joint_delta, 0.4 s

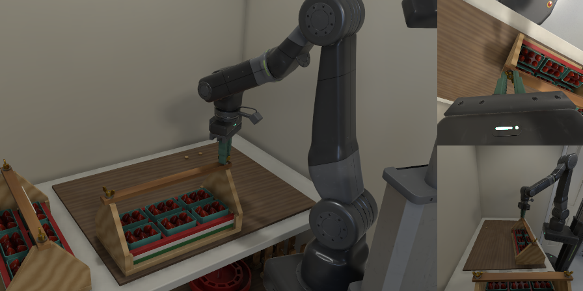R joints -34 20 100 0 60 166, 420 163 209, 0 0 -100, -74 68 0, 13. Torso joints 455. Base. Camera -676 552 834, 85 -29 -45, -29 -95 5

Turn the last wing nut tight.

R500499501500497510513
